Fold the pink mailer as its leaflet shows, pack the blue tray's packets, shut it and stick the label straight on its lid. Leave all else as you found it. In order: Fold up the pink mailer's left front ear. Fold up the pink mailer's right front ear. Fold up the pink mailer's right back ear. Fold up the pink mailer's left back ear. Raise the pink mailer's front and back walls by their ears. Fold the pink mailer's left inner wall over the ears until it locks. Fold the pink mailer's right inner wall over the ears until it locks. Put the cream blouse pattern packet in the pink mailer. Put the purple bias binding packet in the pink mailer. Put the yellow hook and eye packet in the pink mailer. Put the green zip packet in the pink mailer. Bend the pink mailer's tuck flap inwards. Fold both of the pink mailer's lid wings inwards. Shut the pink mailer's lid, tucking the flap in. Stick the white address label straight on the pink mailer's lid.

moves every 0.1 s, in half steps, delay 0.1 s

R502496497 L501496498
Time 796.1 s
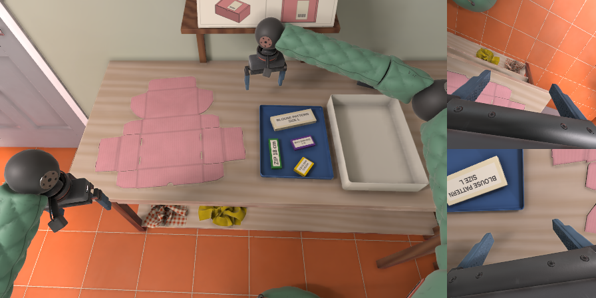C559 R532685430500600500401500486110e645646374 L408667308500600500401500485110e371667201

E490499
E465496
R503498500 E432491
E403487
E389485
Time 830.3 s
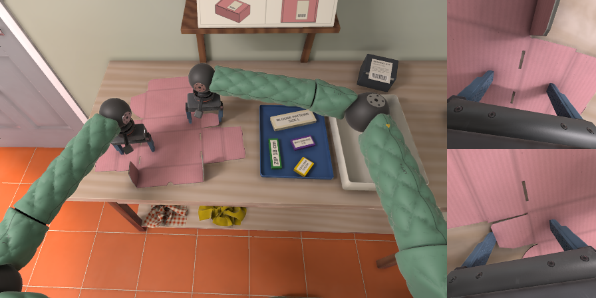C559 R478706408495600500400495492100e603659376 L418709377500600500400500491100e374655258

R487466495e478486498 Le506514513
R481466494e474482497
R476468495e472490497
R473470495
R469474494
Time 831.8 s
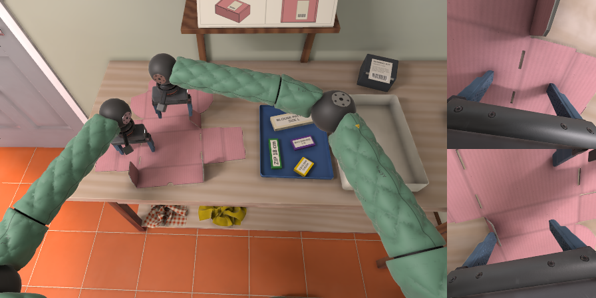C559 R452697405498600500400498491100e575650371 L418709377500600501400500492100e374654259

R482546498
R491532496
R499506496
R507480497 L503516496
R524454501 L501492496
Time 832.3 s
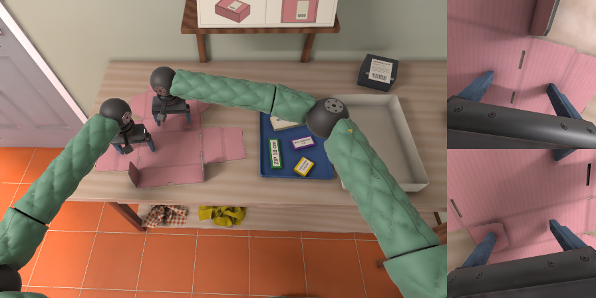C559 R449706405495600500400495492100e573657370 L418709377500600500400500492100e374654258

R544438503e535474507 L499468494502500500500
R569450503 L504460482516500501500
R579472501498500502500 L508470469530500502500
R559492500486500499500 L507484463538500504500
R529504498475498495500 L507490467538500504500
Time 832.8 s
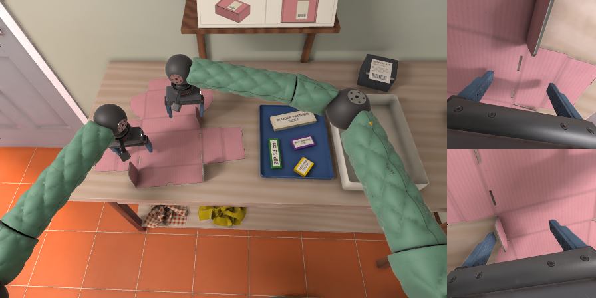C559 R463696406494600498401493492100e588653374 L419703373499599515400500492100e371654250

R515510499469498494500 L505492466538500504500e476514426
R515510499467500493500 L505490466536500503500e478512424
R519506496466500495500 L509486463538500503500e481516423
R517504495468498496500 L509486465538502503500
R517502497471498494500 L507484465538502502500
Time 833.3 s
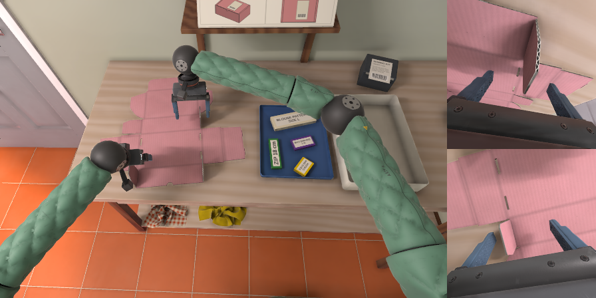C559 R468699406499595468400496493100e586659373 L420701364495587550400499492100e364657227

R517504497469500494500e457522489 L505486464536500501500
R517504497468500496500e457512491 L505486462536500503500
R517504497468498496500e455504489 L507484465538500503500
R517502497473498495500e455494489 L509484467534500503500
R513498498478500496500 L508486471528500502500
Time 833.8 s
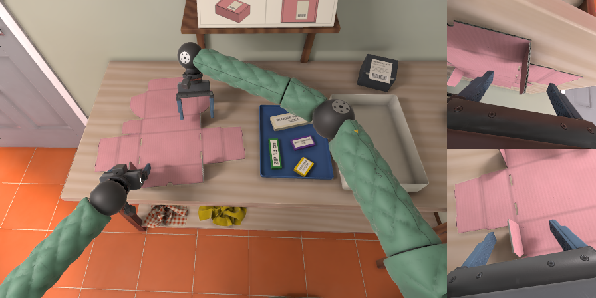C559 R472700406504581442400499492100e579661372 L421697354494564577400500492100e361662205

R508498500484500497500e460504488 L506490481520500502500
R506500499488500498500 L505492487514500501500
hold
L503498496
hold
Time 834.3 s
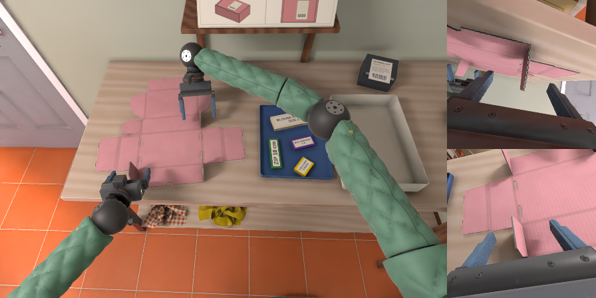C559 R473700406506574433400500492100e576661371 L422696350493553585400500492100e361663195

hold
R504504499 L498496510484500499500
R504512499 L496496522468500498500
R506518501 L497494528462500498500
R506518501 L497494526462500498500
R504514499 L497492526464500497500
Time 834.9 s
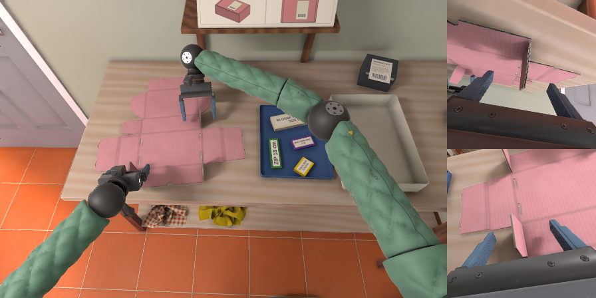C559 R473703406506574433400500492100e576662371 L420696354494568573400500492100e361661205

R503514496e475514493 L496492530464500497500e509478585
R503512496e475514493 L492498539462500497500
R504508499e475514493 L489500553462500495500
R504508499e477508493 L487506565462500495500
R502508498e477510491 L484508570462500495500
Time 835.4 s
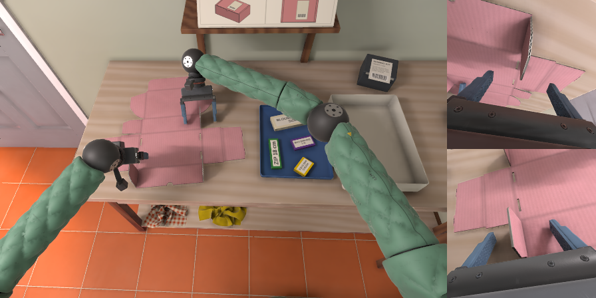C559 R474707406506574434400500492100e576664371 L418695365498590545400501492100e364655227

R502510498500500500500 L484508572462502495500
R502514498 L485508575464502495500
L486514581472500497500
R503514496 L485520587478500496500
L486522581482500496500e555510603
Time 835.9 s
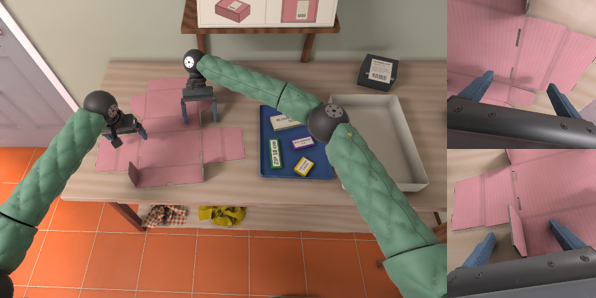C559 R474708407504574433400498491100e576665371 L414699385503599513400504492100e374652258

L490518569488500498500e553504592
L494510550492500500500
L495504534496500501500
L497500514
hold
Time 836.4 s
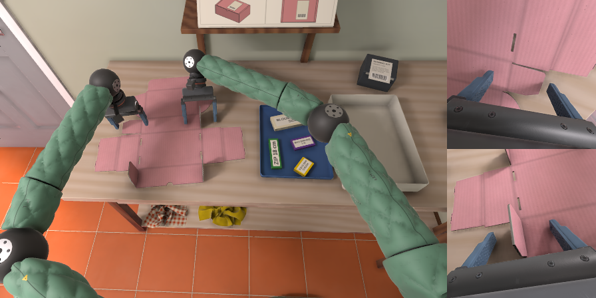C559 R474708407504574432400498492100e576665371 L411703402506600500401506492100e385653277

hold
L502496500500500500500
hold
hold
L506512499
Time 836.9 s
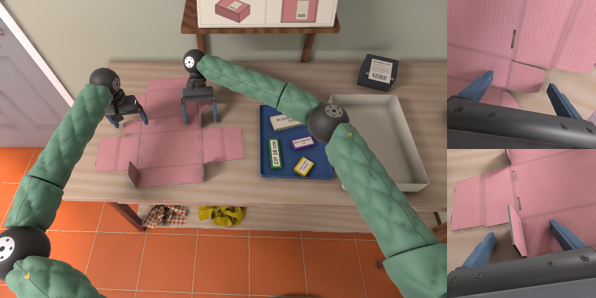C559 R474708407504574433400498492100e576665371 L411704403506600500401506492100e385653277

L508524500
L508522500
L508512500
L512506500
L514498501
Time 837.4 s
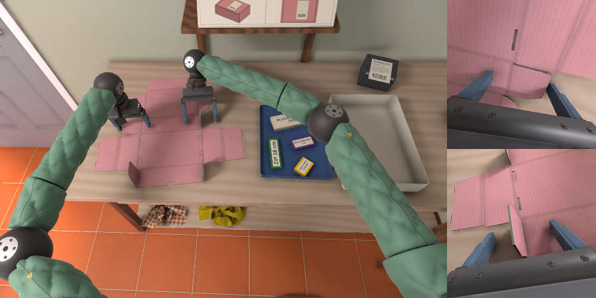C559 R474708407504574432400498492100e576665371 L412709403506600500401506492100e385655278

L512488500
L510482500
L515474499
L518468500
L524466501
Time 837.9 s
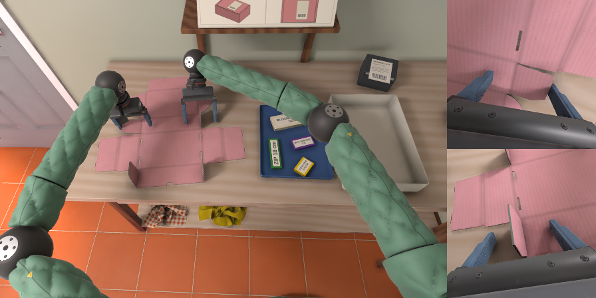C559 R474708407504574433400498491099e576665371 L414706403506600501400506492101e386654278

L530466502e515492519
L534470503e516490522
L536472503
L535474501
L536474501
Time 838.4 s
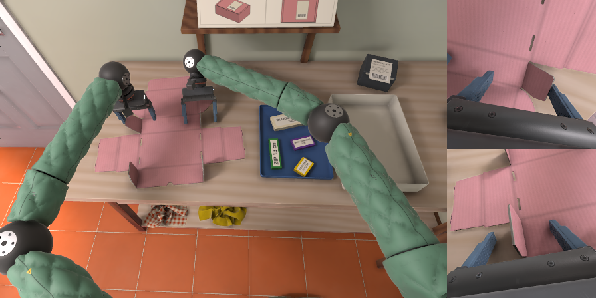C559 R474708407504574433400498491099e576665371 L420698404505600500400505492100e387650280

L540482502
L542490502
L542500502
L542508502
L546516503e518510522
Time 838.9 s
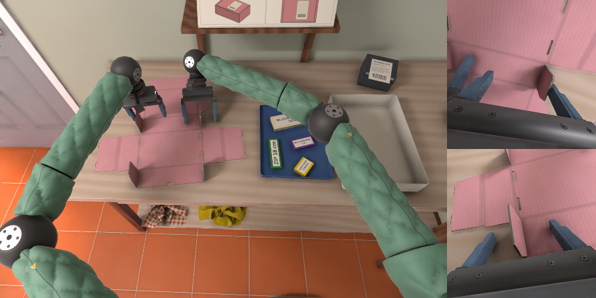C559 R474708407504574433400498491100e576665371 L432695404506600501400506492100e390650284

L546522503
L542532502
L536540501
L522544500
L510538500
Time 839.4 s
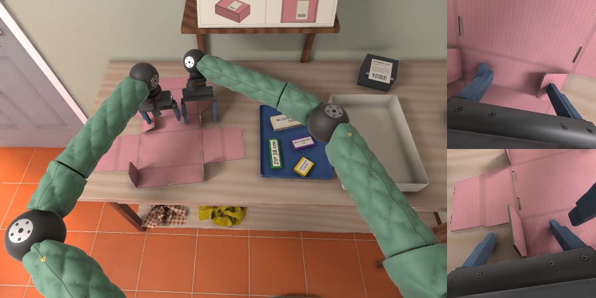C559 R474708407504574433400498491100e576665371 L442704405506600500400506492100e393654287

L502506500
L496480499
L478454498e502482500
L458438496
L436452491
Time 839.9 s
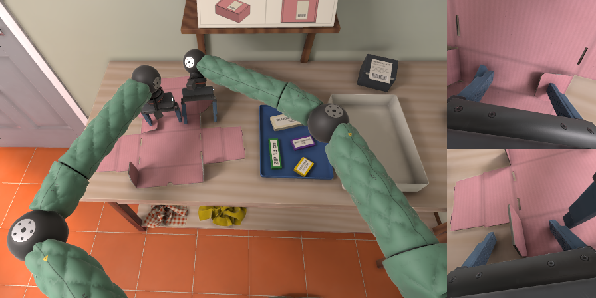C559 R474708407504574432400498492100e576665371 L440703405506600500400506492100e392652286

L425478485502500500500
L439492457509500504500
L462494425519498508500e441508415
L473492409525498509500e435506395
R503510496 L480492408525500507500e443510397
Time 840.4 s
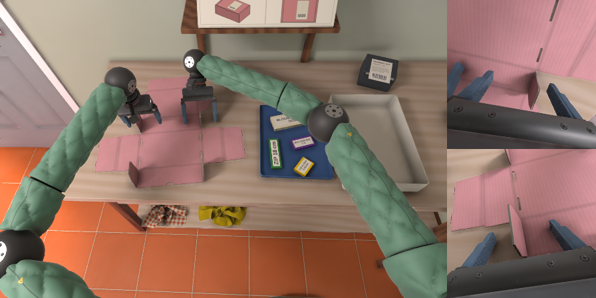C559 R474708407504574432400498492100e576665371 L424697396503600508400504492100e382650272

R503500496 L488494416527500505500e449518396
R503488496 L497494422534500505500e456518395
R503476496 L501492423536500505500
R505466497 L503490423534500503500
R504464499 L503492425536500503500
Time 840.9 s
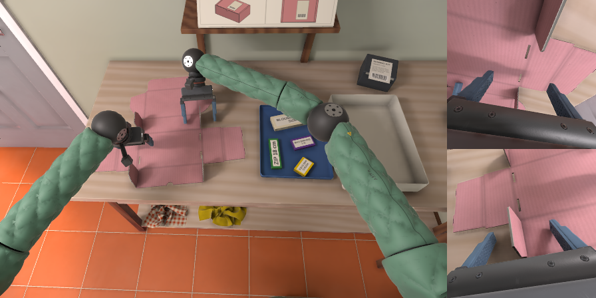C559 R473706406505574433400500492100e576664371 L421696374497593536400500492100e367653240

R502470498 L503496433536500505500
R502484498 L504498450534500503500
L503502462534500503500
L504504468534500503500
L506502471534500503500
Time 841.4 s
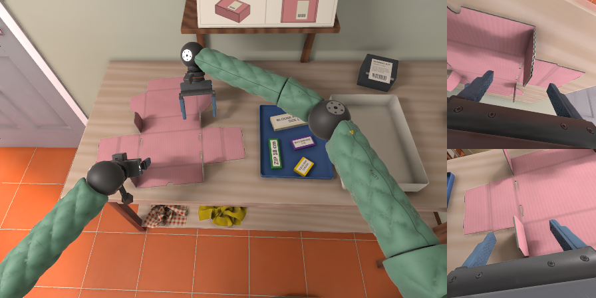C559 R474700406506574433400500492100e576661371 L421695357494575565400500492100e362659212

L505500474532500502500
L504500478526500501500
L503500484518502502500
L504498491512502502500
L503498495508500502500
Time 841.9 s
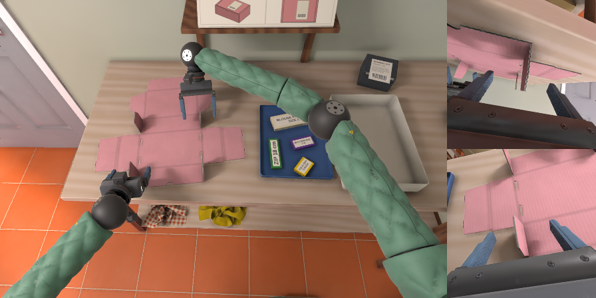C559 R474700406506574433400500492100e576661371 L422696351493555583400500492100e361663196

hold
L502498498500500500500
hold
R502496498500500500460 L502496498500500500460
R502496498500500500460 L500496498500500500460
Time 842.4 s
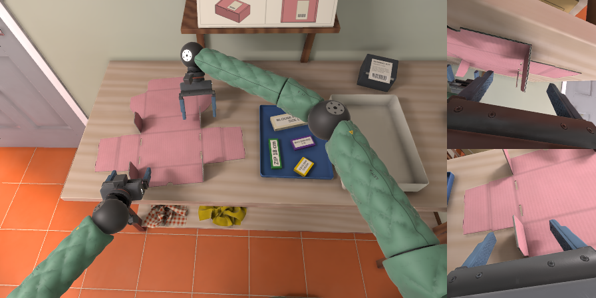C559 R474700406506574433400500492100e576661371 L422696350493553585400500492100e361664196

R502496498500498500460 L500496498500498500460
R502498498500498500460 L502498498500498500460e500494512
R502498498500500500460 L504498499500500500460e500496510
R502496498500500502460 L502496498500500500465
R502496498500500502463
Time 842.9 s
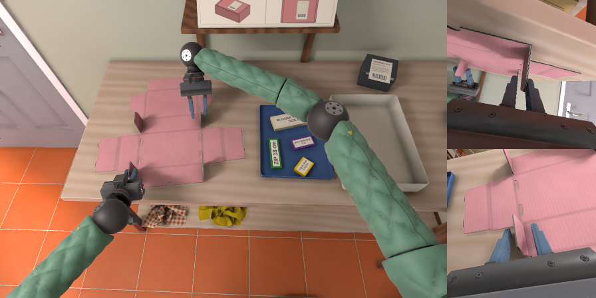C559 R473700407506574433400500491026e575661371 L422696350493553585400500492005e361663196

R503498496
hold
L502496500
hold
hold
R502498498500500500507 L501492506484500499507
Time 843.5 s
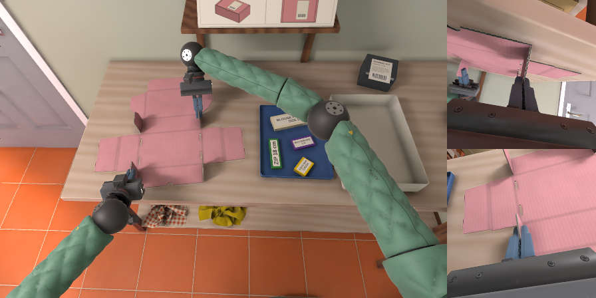C559 R473700407505574433400500492002e575661371 L422696350493553584400500492001e361663196

L499488514470500498500
L500488520464498499500
L502490521462498497500
L502490521462500497500
R503498495 L500492518464500497507
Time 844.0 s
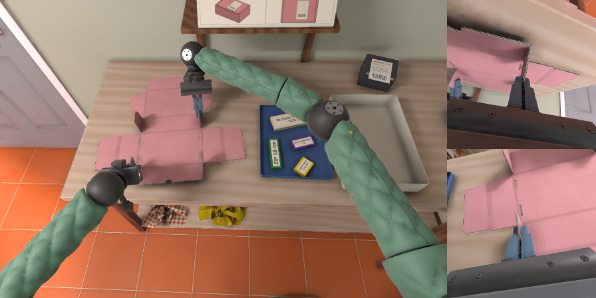C559 R473700407505574433400500492002e575661371 L421694355495576565400500492002e361659208

L502494521464498497500
L502496521462498497500e515478589
L502498523462498497500
L502498523464498497500
L502500523464498497500
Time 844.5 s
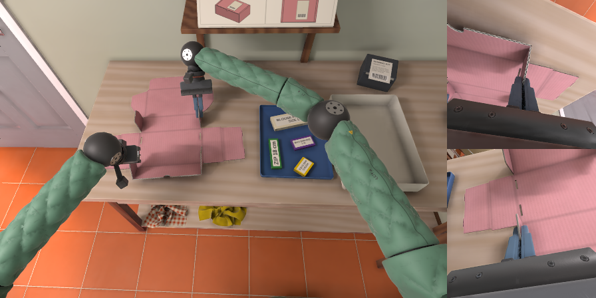C559 R474700407505574433400500492002e576661371 L421693360497594534400500492002e364653227

L502504523464498497500
L502506523466498497500
L502506521466498497500
L502508521466498497500e532496584
L502510521464498497500e535496582
